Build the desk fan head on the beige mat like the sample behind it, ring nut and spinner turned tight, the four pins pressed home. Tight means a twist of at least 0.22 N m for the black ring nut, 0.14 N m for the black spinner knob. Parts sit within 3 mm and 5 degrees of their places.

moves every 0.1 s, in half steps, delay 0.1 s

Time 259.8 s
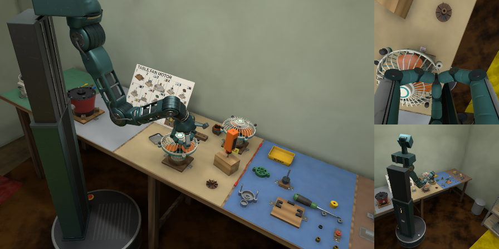C534 R511695490505600499429503430009t500487636i511506636m488507636e441667505

R501536498t500504498i493495495m506496496
R500520500499500502500i493495495
hold
R500500500500500500500
hold
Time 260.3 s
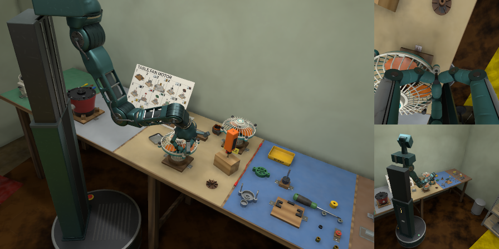C534 R511702489500600500428499430009t500487636i511506636m488507636e443666504

hold
R500504500
R500508500
R500510500
R500510500
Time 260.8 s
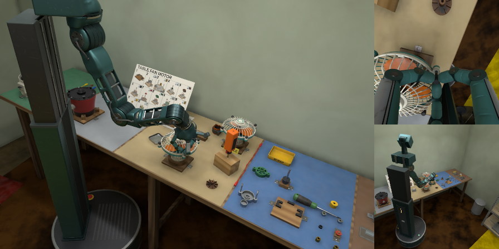C534 R511703489500600500428500430009t500487636i511506636m488507636e442666504

R500510500
R500510500
hold
hold
hold
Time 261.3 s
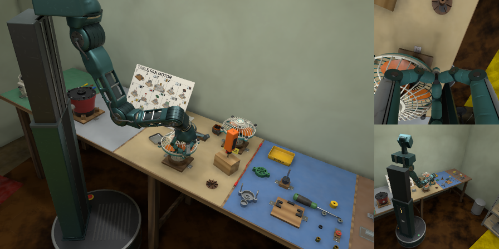C534 R511705489500600500428500430009t500487636i511506636m488507636e442666505

Rt500502499i496497498m503498498
Rt500500501i499500500m501500500
Rt500499500i501500500m499500500
Rt500498499i501501499m499501499
Rt500498499i502501499m498501499
Rt500497500i502501500m498501500
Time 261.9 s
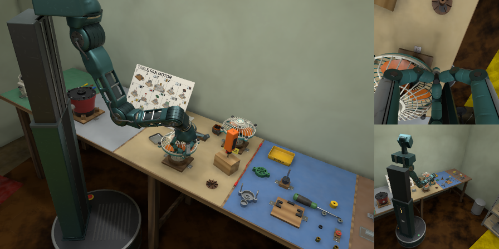C534 R511705489500600500428500430012t500486636i512507637m487507636e442666505

Rt500498500i502501500m498501500
Ri502501500
R500498502t500505501i495497500m504498501
R499494502i496497500m504498501
R499492502t500505500i495497500m504498500
